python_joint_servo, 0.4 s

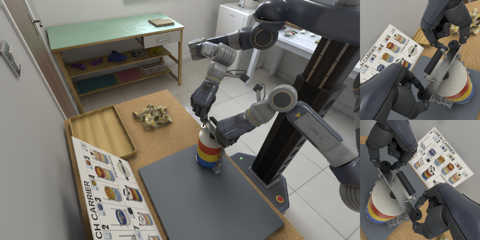R joints 51 67 -83 124 48 -82 44, 423 -107 208, 0 0 -100, 92 39 0, 16, tips 9 23 124, 22 63 125, 6 45 70, -10 42 62, -22 40 56. L joints 34 60 -76 116 43 -85 38, 433 33 206, 0 0 -100, -85 52 0, 11, tips 16 -26 124, 16 -59 126, 6 -45 63, -10 -43 56, -22 -42 51. Torso joints 578. Base. Camera 782 318 707, -37 -62 -69, -87 49 2
right.servo_j([0.885, 1.170, -1.453, 2.159, 0.834, -1.423, 0.769])
right.gripper.move(0.016)
right.move_thumb(0.009, 0.023, 0.124)
right.move_index(0.022, 0.063, 0.125)
right.move_middle(0.006, 0.045, 0.070)
right.move_ring(-0.010, 0.042, 0.062)
right.move_little(-0.022, 0.040, 0.056)
left.servo_j([0.594, 1.052, -1.330, 2.029, 0.754, -1.486, 0.660])
left.gripper.move(0.011)
left.move_thumb(0.016, -0.026, 0.124)
left.move_index(0.016, -0.059, 0.126)
left.move_middle(0.006, -0.045, 0.063)
left.move_ring(-0.010, -0.043, 0.056)
left.move_little(-0.022, -0.042, 0.051)
torso.move(0.578)
base.move(0.000, 0.000, 0.000)

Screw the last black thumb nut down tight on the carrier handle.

right.gripper.move(0.000)
right.move_thumb(0.008, 0.039, 0.123)
right.move_index(0.024, 0.046, 0.122)
right.move_middle(0.006, 0.044, 0.070)
left.gripper.move(0.000)
left.move_thumb(0.016, -0.036, 0.122)
left.move_index(0.018, -0.050, 0.123)
left.move_little(-0.021, -0.041, 0.051)
